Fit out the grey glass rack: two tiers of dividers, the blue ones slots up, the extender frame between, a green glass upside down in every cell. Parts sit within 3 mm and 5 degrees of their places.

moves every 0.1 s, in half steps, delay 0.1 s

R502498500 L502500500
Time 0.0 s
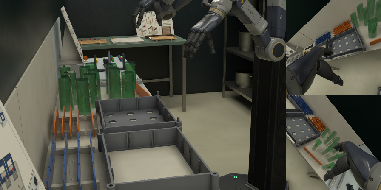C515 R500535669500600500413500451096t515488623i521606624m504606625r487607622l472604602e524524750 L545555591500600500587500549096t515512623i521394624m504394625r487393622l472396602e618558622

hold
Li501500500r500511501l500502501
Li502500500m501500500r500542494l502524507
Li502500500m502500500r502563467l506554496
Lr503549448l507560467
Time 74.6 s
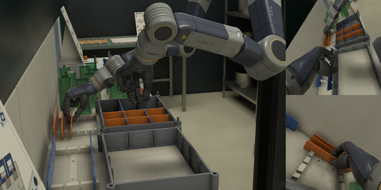C515 R430604568471596495406471484000t515540624i525554626m507555625r491540564l479539557e532551622 L491567487500600500557500418015t515468624i524438625m506439625r490460566l478461560e572541485

Rl501501498
Rr500500497l500501498
R502494502
R502482502r500501497l500500498
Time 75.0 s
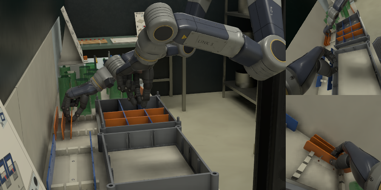C515 R430604568471596495406471484000t515541624i523554626m507555625r490540560l479540554e532551622 L491567487500600500557500418015t515468624i524438625m506439625r490460566l478461560e572541485

R503464504
R503444504r500501498l500501498
R502432502
R500440502
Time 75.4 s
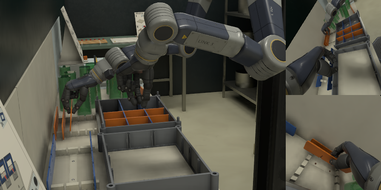C515 R430595567471596495406471484000t515540624i523554626m507554625r490541557l478541552e533551622 L492567487500600500557500418015t515468624i524438625m506439625r490460566l478461560e572541485

R500456502r499501499l500501499
R500476502
hold
R503498504
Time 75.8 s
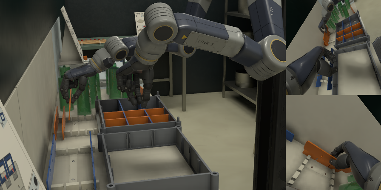C515 R430588567471596495406471484000t515540624i523554626m507554625r490542556l478542551e532551623 L491567487500600500557500418015t515468624i524438625m506439625r490460566l478461560e572541485

hold
R503496504
R505486503500496500500
R509478507500492500500
R518482511500486498500
R527488516500478498500
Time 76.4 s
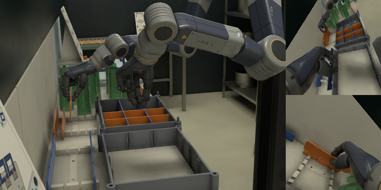C515 R431585568471596495406471481000t515540624i523554626m507554625r490542556l478542551e533551624 L491567487500600500557500418015t515468624i524438625m506439625r490460566l478461560e572541485

R534492519500470498500
R538498522500466498500
R540500522500466498500
R540498522502466498500
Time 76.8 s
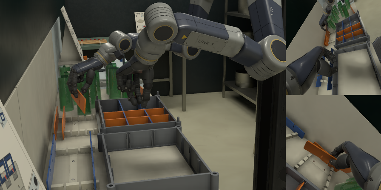C515 R437584571475596489412472462000t515540624i523554626m507554625r490542556l478542551e538555630 L491567487500600500557500418015t515468624i524438625m506439625r490460566l478461560e572541485

R540498522502464498500
R540498522501464496500
R540498520502464498500
R540500522502464498500
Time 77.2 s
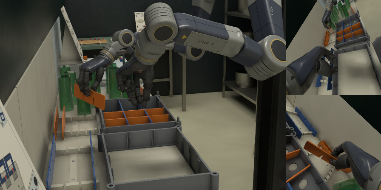C515 R446584575480597484424474440000t515540624i523554626m507554625r490542556l478542551e543556635 L491567487500600500557500418015t515468624i524438625m506439625r490460566l478461560e572541485

R540500522502464498500
R540498520502464498500
R540500520502464498500
R540500522502464498500
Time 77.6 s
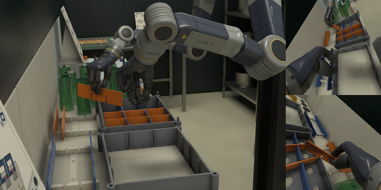C515 R455584579486597481442476422000t515540624i523554626m507554625r490542556l478542551e545557638 L491567487500600500557500418015t515468624i524438625m506439625r490460566l478461560e572541485

R540498522502464498500
R540498520502466498500
R538498520502466498500
R538498522502464498500
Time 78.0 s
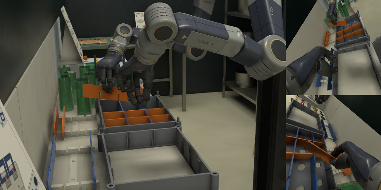C515 R464584583492597479465478409000t515540624i523554626m507554625r490542556l478542551e546557640 L491567487500600500557500418015t515468624i524438625m506439625r490460566l478461560e572541485

R540498520502464498500
R540500520504466499500
R540500520504466499500
R540500520502466498500
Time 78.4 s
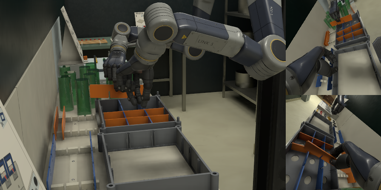C515 R472584587498598480490479403000t515540624i523554626m507554625r490542556l478542551e544557641 L491567487500600500557500418015t515468624i524438625m506439625r490460566l478461560e572541485

R535504517502468498500
R529512516502474500500
R520518511502482500500
R513522506
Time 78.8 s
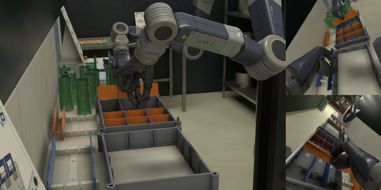C515 R480585591503598481512481403000t515540624i523554626m507554625r490542556l478542551e543557642 L491567487500600500557500418015t515468624i524438625m506439625r490460566l478461560e572541485

R507516503500496500500
hold
R500498502500500500500
hold
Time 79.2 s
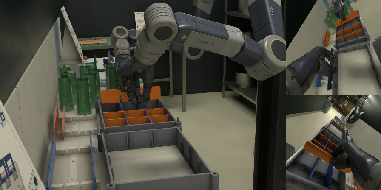C515 R481588591504598482517481403000t515540624i523554626m507554625r490542556l478542551e544557642 L491567487500600500557500418015t515468624i524438625m506439625r490460566l478461560e572541485

hold
R502500502499500506500
R502502502500500512500
R502504502500500510500
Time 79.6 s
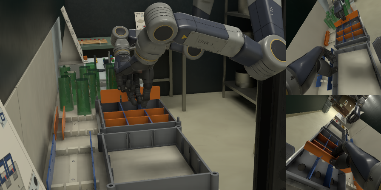C515 R481588591503598482517481403000t515540624i523554626m507554625r490542556l478542551e544557642 L491567487500600500557500418015t515468624i524438625m506439625r490460566l478461560e572541485

R502508502
R502510502
R503510504
R505506503t501517494i499491497m499492497r500501500
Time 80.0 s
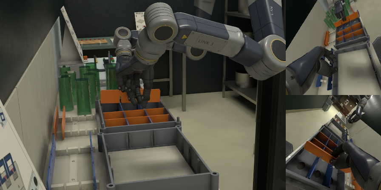C515 R481590591498598482518482403000t515540624i523554626m507554625r490542556l478542551e546557642 L491567487500600500557500418015t515468624i524438625m506439625r490460566l478461560e572541485

R504504501500500498500
R500504500501500496500
R498506500501500492500
R498506502501500494500
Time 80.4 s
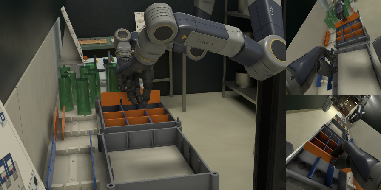C515 R481592591500598482517482403000t515540624i525554626m506554626r490543556l478542551e546557642 L491567487500600500557500418015t515468624i524438625m506439625r490460566l478461560e572541485

R498506502501500496500
R500508502
R500510502
hold
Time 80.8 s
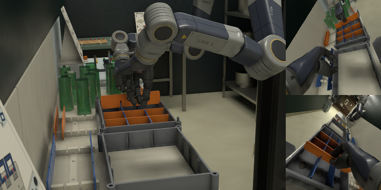C515 R481593591504598483517482403000t515540624i525554626m506554626r490543556l478542551e544557642 L491567487500600500557500418015t515468624i524438625m506439625r490460566l478461560e572541485

hold
hold
R502514502
R502528500502500502500
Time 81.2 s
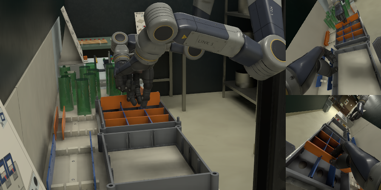C515 R481594591504598483517482403000t515540624i525554626m506554626r490543556l478542551e544557642 L491567487500600500557500418015t515468624i524438625m506439625r490460566l478461560e572541485

R502534500
R502532502502500502500
R502526502
R502518502
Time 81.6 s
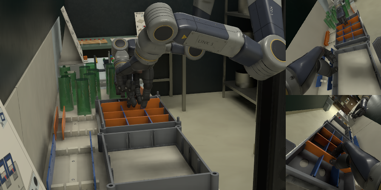C515 R481601591503599484517484403000t515540624i525554626m506554626r490543556l478542551e545557642 L491567487500600500557500418015t515468624i524438625m506439625r490460566l478461560e572541485

R502508502
hold
hold
Rt501509497i499495498m500496498 L502490500500496502500
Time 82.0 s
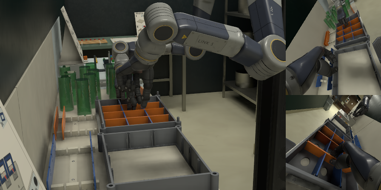C515 R481604591503599484517484403000t515540624i525554626m506554626r490543556l478542551e545557641 L491567487500600500557500418015t515468624i524438625m506439625r490460566l478461560e572541485

Rt500499500i500499500m500499500 L504482497500492502500t500501500i500499500m500498500
Rt500499500i500502500m500502500 L505480493500482500500
Rt500498500i500503500m500503500 L506486489500474500500t500501500i500499500
Rt500497500i500504500m500504500 L508492485500468502500
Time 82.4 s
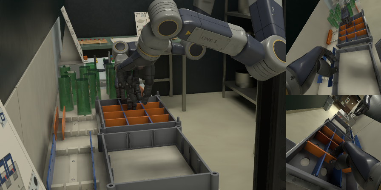C515 R481604591503599484517484403002t515538625i525555626m506556626r490543556l478542551e545557641 L492564485500600500565500424017t515469624i524437625m506437625r490460566l478461560e573541486

R502496502t500493500i500507500m500507500r500499502l500499501 L508494485502466502500
R502478502t500494500i499505500m500505500r500500504l501498505 L508496485502464500500e520512513
R502458498r500499503l500499503 L507498483500464500500
R502450486t500499500r500498506l501498505 L509500482500464502500
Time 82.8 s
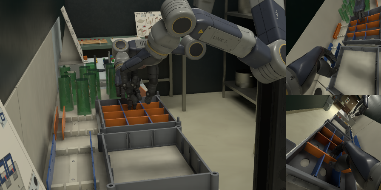C515 R481601591503599484517484403015t515532625i524562626m506562626r490542559l478541554e545557642 L493563482499600501582501443018t515469624i524437625m506437625r490460566l478461560e577544489

R505452471502500500500t500499499i500501499m500501499 L510498484500464502500
R511468443r500499505l501499504 L508498485500464500500
R513486419502500500500t500499500i500501500r500500502 L508498485498464500500
R515496404502500502500r500500502 L507500483498464502500
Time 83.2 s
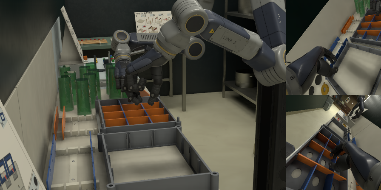C515 R482593581503599486517485403017t515531624i524563625m506563625r490540565l479539559e543557641 L494563478498600501595502468018t515469624i524437625m506437625r490460566l478461560e580547494

R516498398502500502500 L507500483500464502500
R517498396502500502500 L507498483500464500500
R517500396 L508498485500464500500
R518500398502500502500 L508500485498464502500
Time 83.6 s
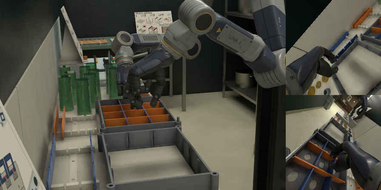C515 R485592559503599488517488402018t515530624i524563626m506563625r490540566l479539559e538555636 L496563473497600500600503495018t515469624i524437625m506437625r490460566l478461560e582551499

R518498398 L508502485498464502500e507510519
R517498396500500502500 L508502485500464500500
R516498398500500502500e459468448 L510502484500464500500
R514498411500500502500 L508502485498464502500
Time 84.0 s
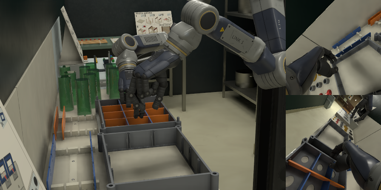C515 R489592536502600491518490402018t515530624i524563626m506563625r490540566l479539559e530551626 L497564469496600499597504522018t515469624i524437625m506437625r490460566l478461560e583553503

R511502429 L508502485498464502500
R509512454500500500500 L508502487498464500500
R505518479 L508502487498464500500
R503512493 L506504485498464500500
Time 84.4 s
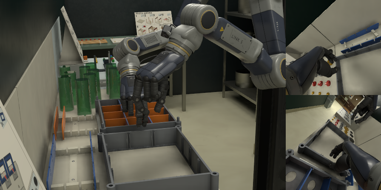C515 R490594522502600492518492402018t515530624i524563626m506563625r490540566l479539559e524545616 L498565465496600498588505548018t515469624i524437625m506437625r490460566l478461560e583555508

L508504485498464500500
L508506485498464500500
R501500504 L508506485498464502500
L508508485500464502500
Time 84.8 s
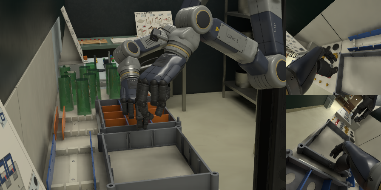C515 R490595522502600491518491402018t515530624i524563626m506563625r490540566l479539559e524544615 L499566461496600496571506570018t515469624i524437625m506437625r490460566l478461560e582556511

L508510485500464500500
L508512485498464500500
L508512485498464500500e492498489
L508514485498464500500
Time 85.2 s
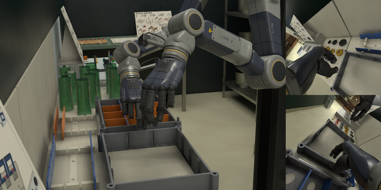C515 R490595522502600491518491402018t515530624i524563626m506563625r490540566l479539559e524544615 L501569457496600494549507587018t515469624i524437625m506437625r490460566l478461560e580556512

L508514485498464500500
L508516485498464500500
L505520483498464500500
L506526485498466498500
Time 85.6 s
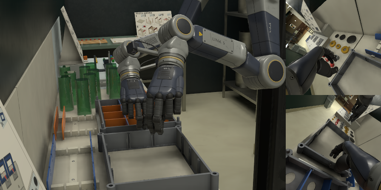C515 R490595522502600491518491402018t515530624i524563626m506563625r490540566l479539559e524545615 L502573453498600493524508597018t515469624i524437625m506437625r490460566l478461560e578555510

L508530485498466500500
L508538485498464500500
L508546485500464500500
L506558487500470500500
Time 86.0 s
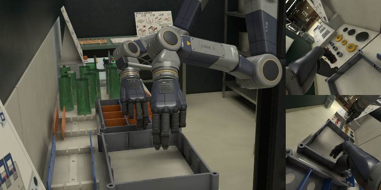C515 R490595522502600491518491402018t515530624i524563626m506563625r490540566l479539559e524545615 L503581449500600491498509600018t515469624i524437625m506437625r490460566l478461560e574554508

L504566489498476500500
L503556495498486500500e495496495
L504540499500494500500
L504520501
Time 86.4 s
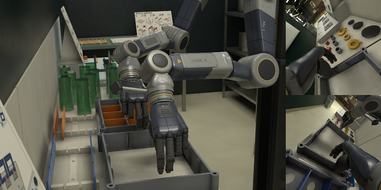C515 R490595522502600491518491402018t515530624i524563626m506563625r490540566l479539559e524544616 L504594447502600491483509598018t515469624i524437625m506437625r490460566l478461560e572554507

hold
hold
hold
R502510502 L501510504
R502524502 L499524504
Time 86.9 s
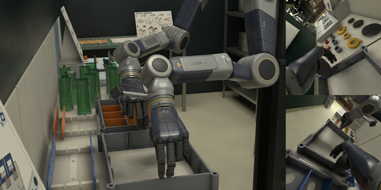C515 R490595522502600491518491402018t515530624i524563626m506563625r490540566l479539559e524544616 L504595447502600492482509598018t515469624i524437625m506437625r490460566l478461560e572554507

R502528502 L499528504
R502524502 L500524502
R502522502 L502520502
R503520504 L503518504
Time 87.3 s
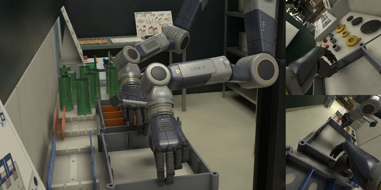C515 R491601522502600491518491402018t515530624i524563626m506563625r490540566l479539559e525544615 L503601447502600492482509598018t515469624i524437625m506437625r490460566l478461560e572554508

R503510504
hold
L500498502
Rt500505500i500494500m500495500 Lt500495500i500505500m500504500
hold
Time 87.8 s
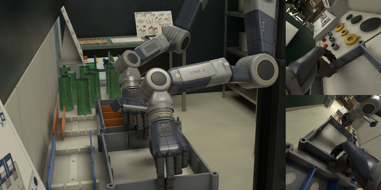C515 R491604522502600491518491402018t515530624i524563626m506563625r490540566l479539559e525544614 L504604447502600492482509598018t515469624i524437625m506437625r490460566l478461560e572554508

Rt500505500m500495500 L502498502m500504500
Rt501505499i499496499m500498499r500500499 Lm500501500
Rt500500499i500499500m499500500r501500500 Lt501492497i499504498m500503498r500500499l500499498
Rt499500500i500501500m500500501r501500500 Lt502485494i499507497m499506497r500500497l501500497
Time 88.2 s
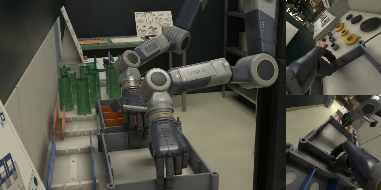C515 R491604522502600491518491402006t515536624i524557625m506558625r490540566l479539559e525544614 L503604447502600492482509598009t515465624i524441625m506441625r490460566l478461560e572554508

Rt500499501i500495500m500496501 Ll501499497
Rt500499500r499500500 Lt502485494i498509497m499507497r500500497l501499497
Ri500494500m500494500 Lm500507497r500500497
Rt501506498i499497498m500498498 Lt502485494i498509497m500507497l500500498
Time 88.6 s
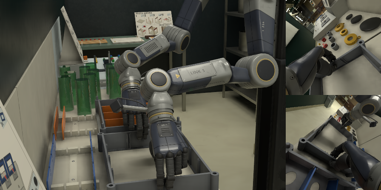C515 R491604522502600491518491402005t515535625i524554626m506555626r491540566l479539559e525545614 L504604447502600492482509598002t516459622i523443624m506443624r490460562l479460556e572554508

R500500502500500502500t502515496i498494497m500495497r500501498l500500498 Lt502484494i499509497m500507497r500500497l500500498
Rt502523492i497491495m499492494r500500497 Ll500500498
Rt502522492i497489495m499490495r500500497l501500497 Li499510496m500508497r500499497l500499498
Rr500500497
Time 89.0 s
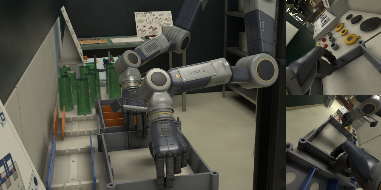C515 R490604522501600492518491402001t515537624i524553625m506554625r490540564l479539558e525544614 L504604447502600492482509598001t515459623i523443625m506443624r490460559l479460553e572554508

Rr500500497l501501498
Rr500500497l500500498 Lt501483493r500499499l500499499
Rr500500497l500500498
R502486502 L500486502
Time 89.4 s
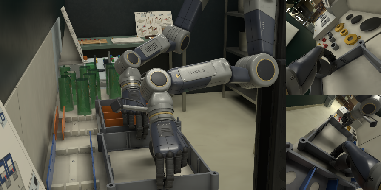C515 R490604522501600492518491402001t515538624i524553625m506553625r490540560l479540555e525544614 L504604447502600492482509598001t516459623i524444625m507443624r490459557l478458552e572554508

R502464502r500501497l500501498 L500464502r499499499
R502442502 L502442502
R503432504 L503428504
R501424508t502521491r500501499l500501499 L501422508
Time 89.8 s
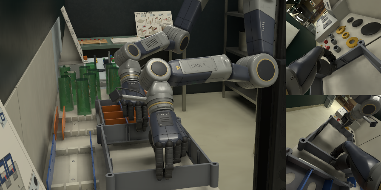C515 R490596522501600491518491402001t515538624i524553625m506553625r490541557l478540552e525545615 L504596447502600492482509598001t516459623i524444625m507443624r490458556l478458551e572554508

R501416516 L499416516e491492481
R496422535 L496424535e491494485
R494442560r499501499l500501499 L494442560e490498500
R489466583 L490466585e490502514
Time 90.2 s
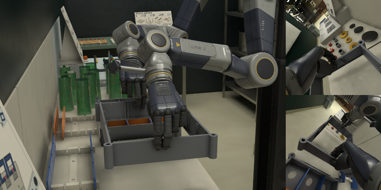C515 R490580527501600491518491402000t515538624i524553625m506553625r490542557l478541551e523545618 L503580452502600491482509598001t516459623i524444625m507443624r489458556l478458551e570553505

R486486602 L486484602e491506520
R485496608 L485494608e489506522
R488498609 L485498608e485504521
R487498607 L485498608e480502515
